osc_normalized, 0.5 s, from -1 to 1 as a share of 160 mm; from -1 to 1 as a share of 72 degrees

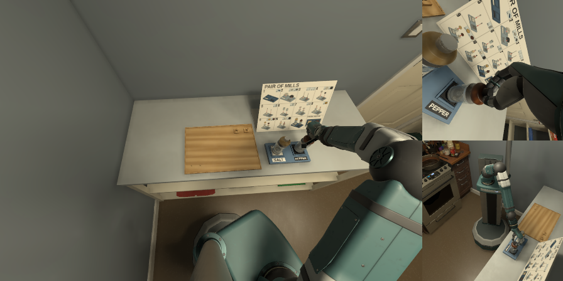R 611 340 181, 35 -20 -92, 49 87 -1, 20, tips 15 29 124, 24 64 125, 6 64 125. Base. Head 62 62. Camera -30 230 885, 22 42 -88, 88 -47 0

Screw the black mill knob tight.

[0.015, -0.008, 0.008, 0.158, 0.171, -0.287, 0.90, 0.000, -0.009, 0.003, 0.000, 0.000, 0.000, 0.000, 0.000, 0.000, 0.000, 0.000, 0.000, 0.000, 0.000]
